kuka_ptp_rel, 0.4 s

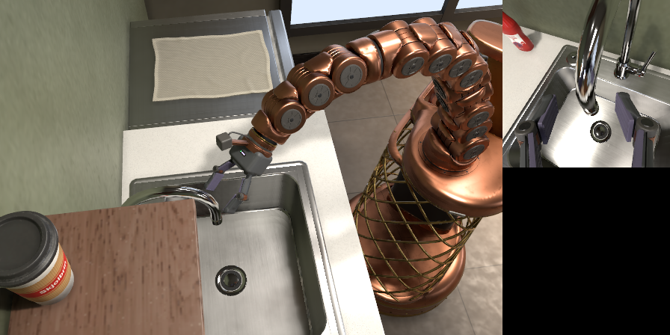R joints 33 9 -2 16 27 14 157, 715 -308 1198, 76 -15 -64, -29 -95 -12, 64. Torso joints 556. Camera 1078 68 2089, -43 -35 -83, -61 79 -1

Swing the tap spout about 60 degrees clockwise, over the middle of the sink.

PTP_REL {A1 0.02, A2 -4.03, A3 1.50, A4 3.59, A5 -0.30, A6 -0.49, A7 -3.27}
GRIP(95.7)
